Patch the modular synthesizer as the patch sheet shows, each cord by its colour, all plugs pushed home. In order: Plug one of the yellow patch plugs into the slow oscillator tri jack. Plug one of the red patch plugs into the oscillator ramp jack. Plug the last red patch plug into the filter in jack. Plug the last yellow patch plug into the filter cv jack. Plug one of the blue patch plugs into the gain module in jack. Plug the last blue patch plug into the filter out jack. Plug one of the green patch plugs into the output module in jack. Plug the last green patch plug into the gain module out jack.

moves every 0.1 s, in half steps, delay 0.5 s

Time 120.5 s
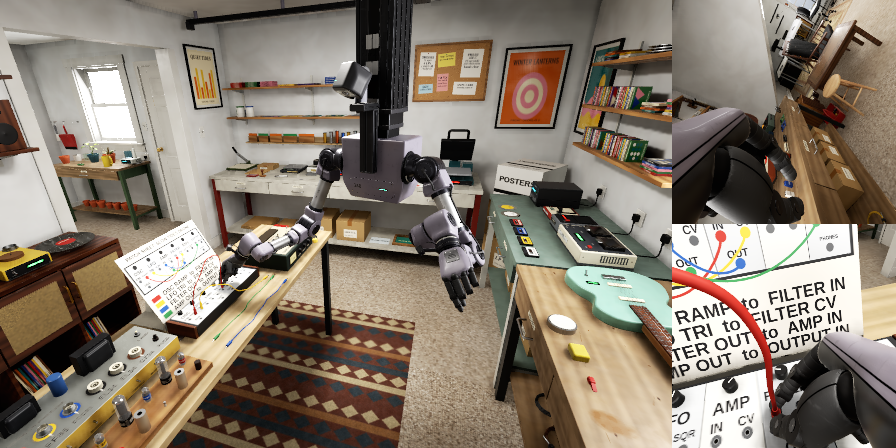C522 R371692558470580447434523572000t512538624i521555626m505545562r488543555l472541550e464652618 L577625420534586461535527590007t515469624i522438626m505456574r489460566l473462560e615640506

R504518502t505517494i499483493
R504518502t505520492i498481491
R506518502t505522491i498480490
R506518502t505524490i498478489
Rt506524490
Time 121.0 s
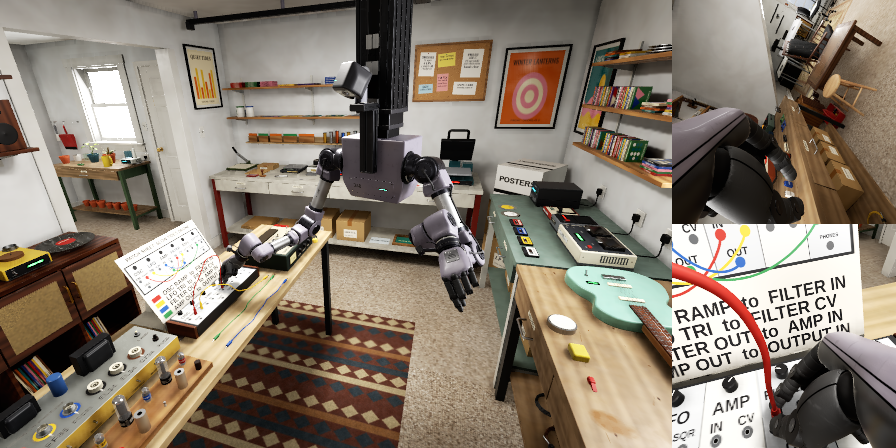C522 R371692558470579447434523571000t513538624i521555626m505545562r488543555l472541550e465652618 L577625420534586461535527590007t515469624i522438626m505456574r489460566l473462560e615640506

hold
R506516502
hold
R506514502t506518494i499484493
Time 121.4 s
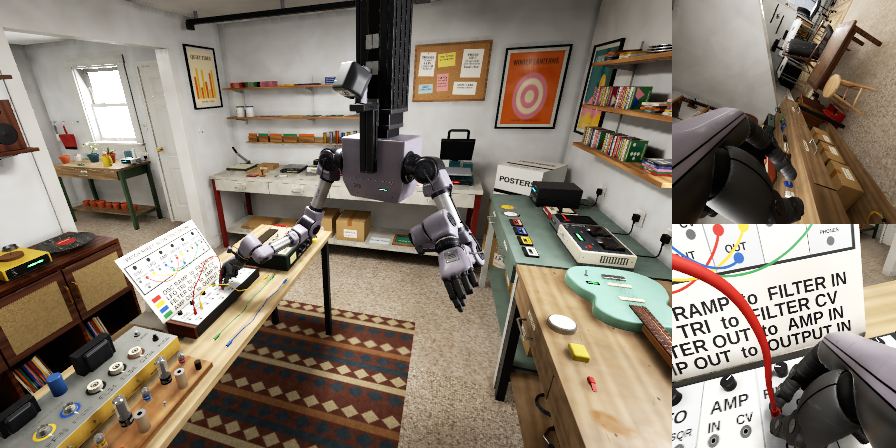C522 R371694558470579447434523571000t512538624i521553625m505545562r488543555l472541550e465652618 L577625420534586461535527590007t515469624i522438626m505456574r489460566l473462560e615640506

R504508502t502506498i500494498
R502502500t500499500i500501500
R502500500
R502500500
R500498500t500499500i500500499
